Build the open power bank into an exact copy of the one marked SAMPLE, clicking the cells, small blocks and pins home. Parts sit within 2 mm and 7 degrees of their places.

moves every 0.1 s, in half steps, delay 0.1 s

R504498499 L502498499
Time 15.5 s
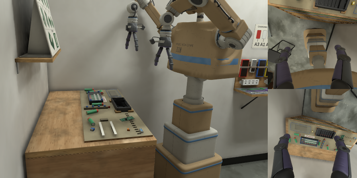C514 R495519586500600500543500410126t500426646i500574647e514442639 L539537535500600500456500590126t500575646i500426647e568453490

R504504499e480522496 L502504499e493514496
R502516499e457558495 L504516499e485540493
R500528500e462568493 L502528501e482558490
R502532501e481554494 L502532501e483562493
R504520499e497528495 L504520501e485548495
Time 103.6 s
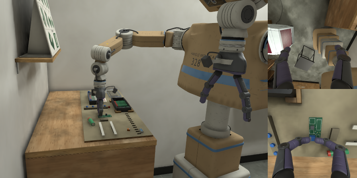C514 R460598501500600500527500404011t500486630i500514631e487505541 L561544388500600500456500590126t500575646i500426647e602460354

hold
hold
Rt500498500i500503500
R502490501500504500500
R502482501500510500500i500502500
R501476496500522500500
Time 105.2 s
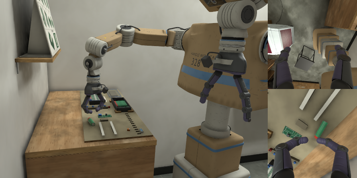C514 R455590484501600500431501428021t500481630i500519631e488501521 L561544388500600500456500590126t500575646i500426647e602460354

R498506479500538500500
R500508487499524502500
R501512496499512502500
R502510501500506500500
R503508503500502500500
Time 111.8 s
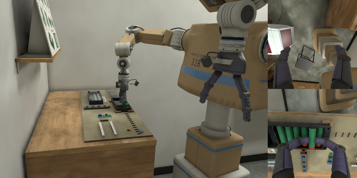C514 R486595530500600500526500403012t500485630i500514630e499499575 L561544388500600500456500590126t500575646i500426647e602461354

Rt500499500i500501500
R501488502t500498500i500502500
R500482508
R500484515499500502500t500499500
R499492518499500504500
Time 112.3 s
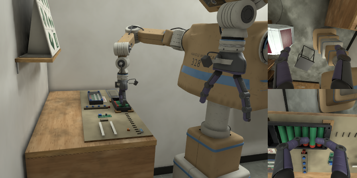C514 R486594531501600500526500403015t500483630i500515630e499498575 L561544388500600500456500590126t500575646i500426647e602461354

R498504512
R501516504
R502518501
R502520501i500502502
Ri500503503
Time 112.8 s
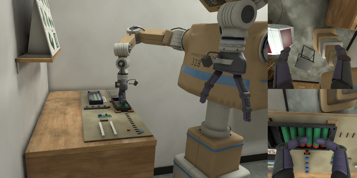C514 R485596533500600500526500404014t500483630i500514628e500500577 L561544388500600500456500590126t500575646i500426647e602461354

R502510501
Rt500499503i500504504
Ri500504505
R502506501t500499504i500505505
R502498501i500505506
R501488498500502500500t500497505i500507506
R499474483500512500500i500507505
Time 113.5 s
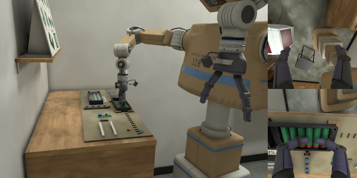C514 R485596533500600500526500404013t500485629i500514629e500500577 L561544388500600500456500590126t500575646i500426647e602461354

R497464463500526500500t500498501i500506503
R490468436500542500500t500500498i500499498
R483482413500554500500i500497497
R480490402500558500500t500501498
R480494400500560500500i500498498
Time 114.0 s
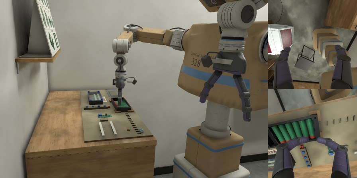C514 R482590521500600500497500400020t500482631i500519632e494497567 L561544388500600500456500590126t500575646i500426647e602461354

R481496404500558500500
R480498402500560500500
R480498400498560499500
R480496402498558501500e494494402
R480496402499558502500e504490392
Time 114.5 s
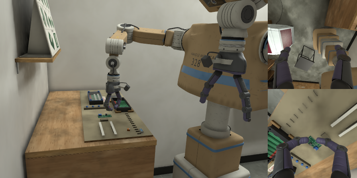C514 R476590494501600500445501417018t500483630i500517631e487498541 L561544388500600500456500590126t500575646i500426647e602461354

R478496401499560502500
R480498408499556502500
R481498413499552504500
R485502433499542502500
R489504448499534502500
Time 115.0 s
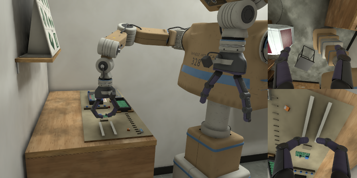C514 R470590468501600501410501456018t500483630i500517631e491500513 L561544387500600500456500590126t500575646i500426647e602460354

R494510471499522502500
R498512487497512503500
R501512498
R501510504
R501504504500500500500
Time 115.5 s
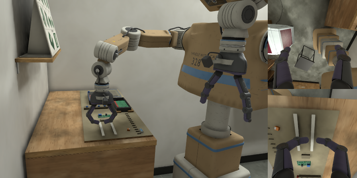C514 R468593459500600500404500473018t500483630i500517631e495504503 L561544387500600500456500590126t500575646i500426647e602460354

hold
hold
R503498503
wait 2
R503498505
R504498507
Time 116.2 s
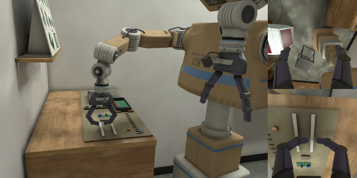C514 R468594459500600500404500473018t500483630i500517631e495504503 L561544387500600500456500590126t500575646i500426647e602460354

hold
hold
hold
R501504504
R500512506
R501516504
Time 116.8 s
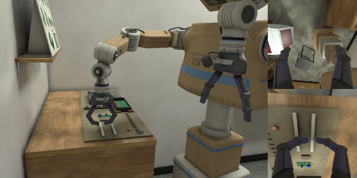C514 R468594460500600500404500473018t500483630i500517631e495505503 L561544387500600500456500590126t500575646i500426647e602460354

R501516502
R501510502
R503506503t500504500i500495500
R503502503
Rt500504500i500495500
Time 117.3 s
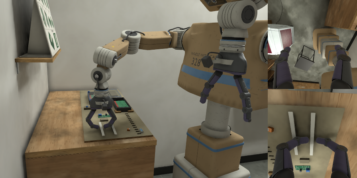C514 R468598460500600500404500473018t500483630i500517631e495507502 L561544387500600500456500590126t500575646i500426647e602460354

Rt500503500i500495500
Rt500503500i500495500
Rt500503500i500495500
Rt500504500i500495500
Rt500500499i500498499
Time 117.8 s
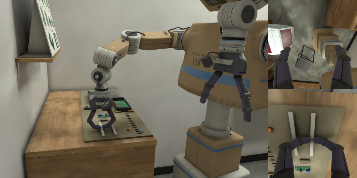C514 R468598460500600500404500473005t500488630i500510631e495508502 L561544387500600500456500590126t500575646i500426647e602460354

Rt500502497i500495496
hold
R503496503t500504498i500494497
R503486505
R505474512
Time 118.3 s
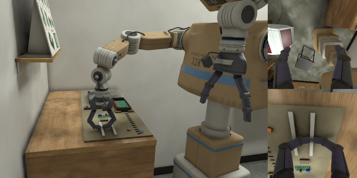C514 R468598460500600500404500473004t500488630i500509630e495508502 L561544387500600500456500590126t500575646i500426647e602460354

R511462533501502498500
R519456562501502496500e471466568
R526464598502500494500e465464602
R533476623502500494500e470466625
R538488637502500492500e484476629
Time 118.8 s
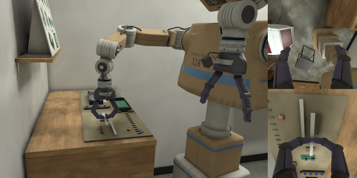C514 R470590469501600500403501474004t500488630i500509631e489500518 L561544387500600500456500590126t500575646i500426647e602460354

R538494635502500492500
R539498638502500492500
R539500638502500492500
R538498637502500492500
R538498635502500492500e543494612
